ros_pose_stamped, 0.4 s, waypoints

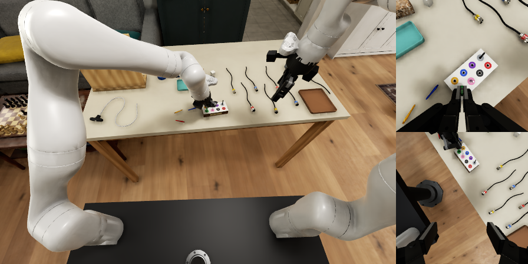R 451 -300 277, 10 13 -99, 87 -49 2, 85. L 568 -63 83, 36 -23 -90, -54 -84 0, 4. Camera 14 -2 693, 54 -2 -84, -3 -100 0
right_pose: {position: {x: 0.4511, y: -0.2999, z: 0.2769}, orientation: {x: -0.861, y: -0.502, z: -0.075, w: 0.031}}
right_gripper: {position: 0.0853}
left_pose: {position: {x: 0.5682, y: -0.0626, z: 0.0828}, orientation: {x: 0.936, y: -0.274, z: 0.213, w: 0.063}}
left_gripper: {position: 0.0037}

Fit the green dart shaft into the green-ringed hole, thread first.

right_pose: {position: {x: 0.4511, y: -0.2996, z: 0.2770}, orientation: {x: -0.861, y: -0.502, z: -0.075, w: 0.031}}
left_pose: {position: {x: 0.5675, y: -0.0629, z: 0.0735}, orientation: {x: 0.936, y: -0.274, z: 0.212, w: 0.062}}
left_gripper: {position: 0.0000}
